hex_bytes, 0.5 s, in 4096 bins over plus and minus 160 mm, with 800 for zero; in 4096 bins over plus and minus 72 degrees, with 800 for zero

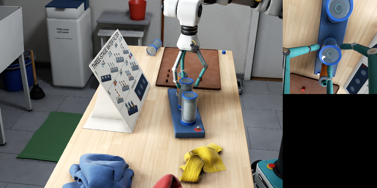R 177 680 1422, 0 100 0, -95 0 33, 63, tips 0 -38 199, 33 19 199, -33 19 199. Base. Camera 1642, 0 46 89, 100 0 0

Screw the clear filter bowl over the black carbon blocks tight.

800800800800800800B058008377FF7C87E57FF82E7ED7FF800800800
